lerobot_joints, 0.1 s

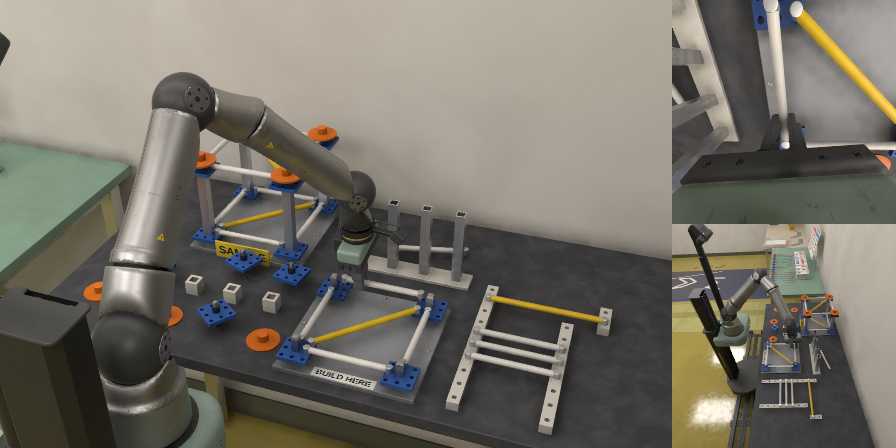R joints -11 40 -45 109 47 44 29, 519 -193 60, 13 0 -99, -99 -1 -13, 11. Torso joints 530. Base. Camera -714 -633 1032, 78 31 -54, 36 -93 -2
{"j1.pos": -11.4, "j2.pos": 40.3, "j3.pos": -45.3, "j4.pos": 108.7, "j5.pos": 47.0, "j6.pos": 43.5, "j7.pos": 29.3, "grip.pos": 10, "t1.pos": 530.0, "forward.pos": 0.0, "left.pos": 0.0, "turn_left.pos": 0.0}

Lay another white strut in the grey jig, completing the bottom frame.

{"j1.pos": -11.3, "j2.pos": 40.7, "j3.pos": -45.1, "j4.pos": 108.6, "j5.pos": 47.1, "j6.pos": 43.5, "j7.pos": 29.3, "grip.pos": 0, "t1.pos": 530.0, "forward.pos": 0.0, "left.pos": 0.0, "turn_left.pos": 0.0}
